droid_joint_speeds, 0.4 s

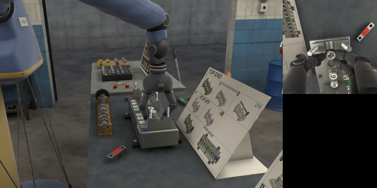R joints 108 56 -124 105 -69 4 -37, 720 -442 119, 0 0 -100, -99 12 0, 25, tips 0 -24 176, 15 27 178, -15 20 176. Torso joints 743. Base. Camera 561 -1335 513, 10 94 -31, 99 -11 -2

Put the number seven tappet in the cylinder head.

[0.13, -0.07, 0.08, -0.07, -0.16, 0.15, 0.00, 0.77, 0.000, -0.007, 0.000, 0.000, 0.000, 0.000, 0.000, 0.011, 0.002, 0.000, 0.000, 0.000, 0.000]
